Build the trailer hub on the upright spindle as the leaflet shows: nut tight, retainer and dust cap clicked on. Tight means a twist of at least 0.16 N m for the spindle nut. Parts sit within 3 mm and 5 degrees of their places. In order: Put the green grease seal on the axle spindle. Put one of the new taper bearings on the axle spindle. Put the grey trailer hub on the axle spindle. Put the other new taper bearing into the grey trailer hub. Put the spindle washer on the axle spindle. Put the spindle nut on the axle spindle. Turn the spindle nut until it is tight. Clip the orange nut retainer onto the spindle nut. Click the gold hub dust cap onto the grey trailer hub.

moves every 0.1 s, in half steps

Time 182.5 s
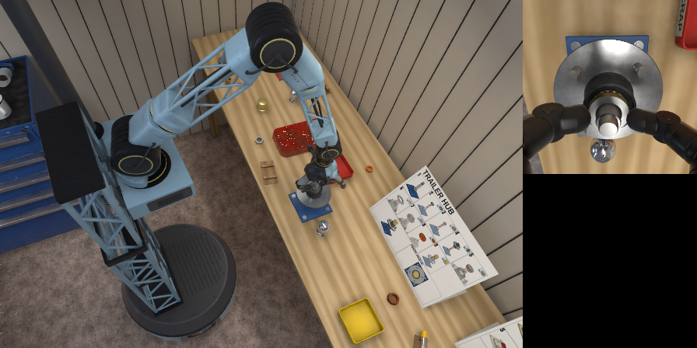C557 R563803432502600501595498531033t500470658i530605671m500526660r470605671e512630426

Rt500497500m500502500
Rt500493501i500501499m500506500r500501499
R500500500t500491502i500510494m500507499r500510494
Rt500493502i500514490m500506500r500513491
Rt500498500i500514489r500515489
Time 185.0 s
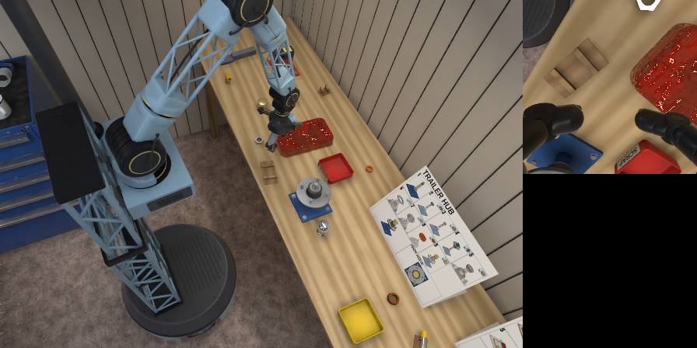C557 R527801486501600500551500586048t500463658i530625657m500534660r470622659e493625459

R444536584501466501500
R447542581501466501500
R449550575500466500500
R453560568500466500500
R460568560500468500500
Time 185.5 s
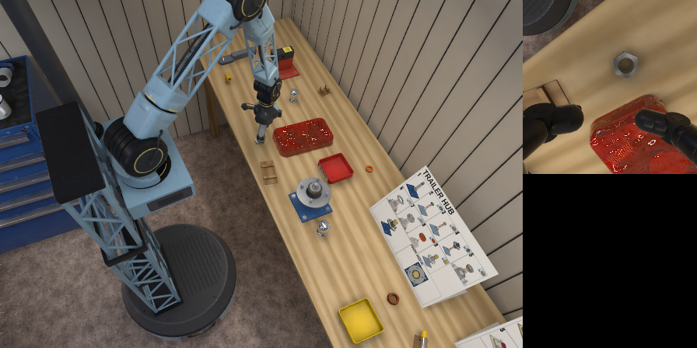C557 R513813507500600500522500598048t500463658i530625657m500534660r470622659e491635477

R471568541500474500500
R484558524503480500500
R492540509503486500500
hold
hold
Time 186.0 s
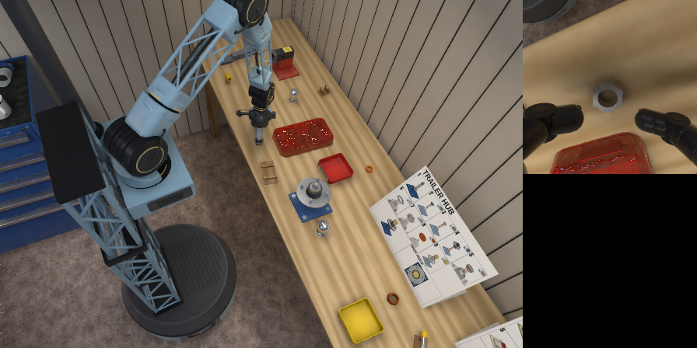C557 R509826513500600500505500600048t500463658i530625657m500534660r470622659e493646486

hold
hold
R501516499
R499532499
R497544497
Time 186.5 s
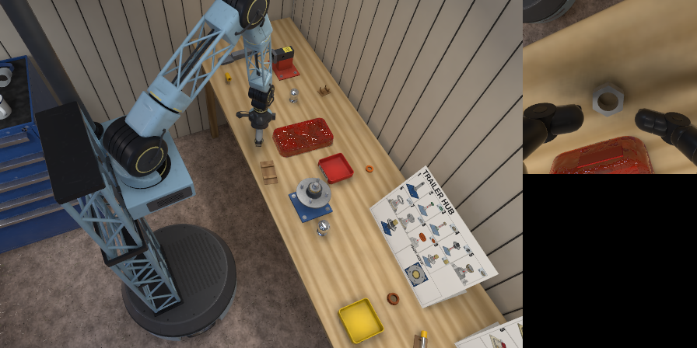C557 R509829513500600500506500600048t500463658i530625657m500534660r470622659e493649488

R497544497500498500500
R497538497
R499528499
R500514500
hold
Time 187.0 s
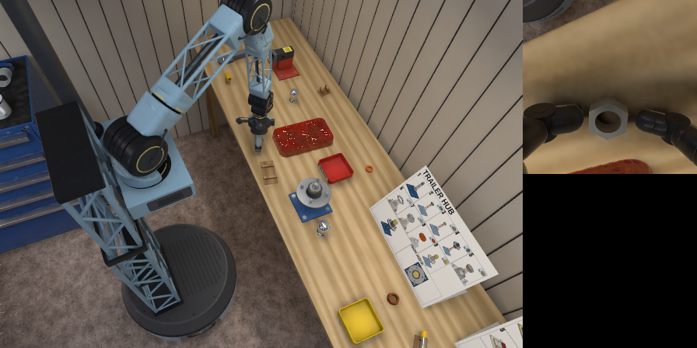C557 R509837513500600500505500600048t500463658i530625657m500534660r470622659e495656491

hold
Rt500503500m500497500r500503498
Rt500505500m500495500
hold
Rm500495500
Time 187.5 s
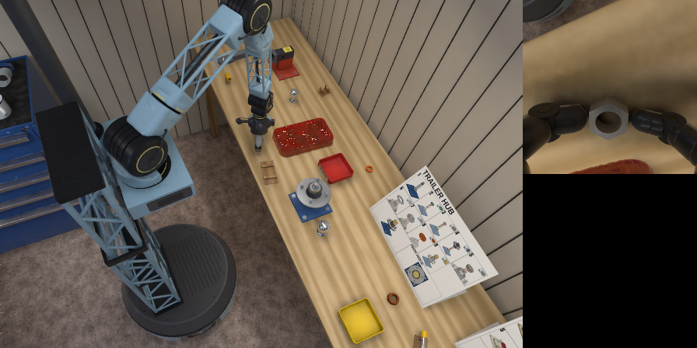C557 R509837513500600500505500600040t500467658i530625657m500530659r470624657e495656491

Rt500505500m500496500
Rt500505500m500496500
Rm500496501
Rt500499500m500500501
R500498500t500501499i500498502m500495498r500498502
R500478500t500505497i500493506m500490495r500493506
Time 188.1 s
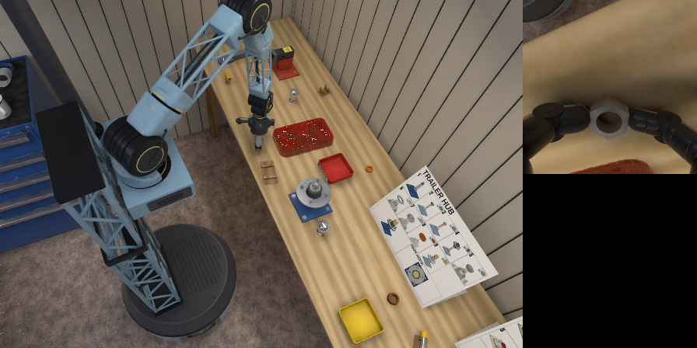C557 R509837513500600500505500600034t500469658i530625657m500527660r470624657e495656491

R503454497t500509496m500485493
R508434491500490500500i500492506m500487494r500492506
R513428479500480500500t500509497i500492506m500488496r500492506
R518434473500470500500t500510497i500492506m500487495r500492506
R520442472500464500500i500492505r500492505
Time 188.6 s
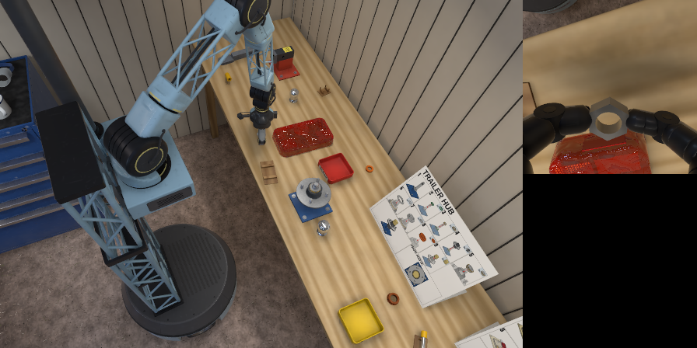C557 R511822509500600500492500600030t500471657i530613666m500525659r470613666e494642481

R522452469500462500500i500492505m500485494r500492505
R523456465499462501500i500492505r500492505
R525460460499462501500i500492505r500492505
R527460460500462500500i500492505r500492505
R529464459500462500500i500493504r500493503
